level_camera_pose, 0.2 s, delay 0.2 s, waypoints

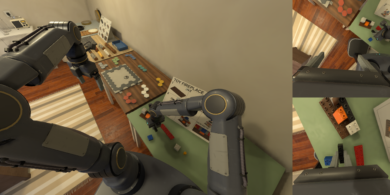R 58 717 340, 0 100 1, 90 0 44, 14. L -263 362 391, 0 100 0, 91 0 -42, 110. Base. Camera 764, 0 76 65, 100 0 0
R515679335500600501590500544014 L434590348500600500591500458110 B500500500

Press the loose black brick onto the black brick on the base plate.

R510673353500600500574500567000 L434591348
